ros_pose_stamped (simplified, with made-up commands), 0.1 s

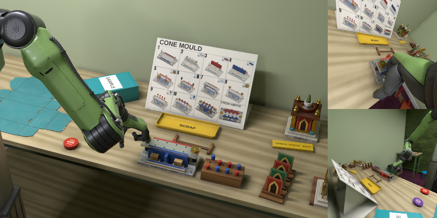R 278 -419 83, -3 5 -100, 45 -89 -6, 53, tips 15 2 124, 11 96 124, 6 44 74, -10 40 66. Base. Camera -1062 -653 1180, 82 8 -57, 10 -100 1
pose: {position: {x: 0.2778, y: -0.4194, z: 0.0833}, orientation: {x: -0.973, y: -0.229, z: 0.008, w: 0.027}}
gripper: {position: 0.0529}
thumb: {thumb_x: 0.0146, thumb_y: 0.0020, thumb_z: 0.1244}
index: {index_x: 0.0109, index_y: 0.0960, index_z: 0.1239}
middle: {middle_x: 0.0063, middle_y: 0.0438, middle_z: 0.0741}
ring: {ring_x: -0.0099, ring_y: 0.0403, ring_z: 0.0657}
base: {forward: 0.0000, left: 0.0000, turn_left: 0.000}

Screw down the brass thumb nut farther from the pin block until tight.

pose: {position: {x: 0.3022, y: -0.4142, z: 0.0831}, orientation: {x: -0.969, y: -0.246, z: 0.000, w: 0.027}}
gripper: {position: 0.0471}
thumb: {thumb_x: 0.0147, thumb_y: 0.0019, thumb_z: 0.1244}
index: {index_x: 0.0159, index_y: 0.0840, index_z: 0.1259}
middle: {middle_x: 0.0063, middle_y: 0.0438, middle_z: 0.0742}
ring: {ring_x: -0.0099, ring_y: 0.0403, ring_z: 0.0658}
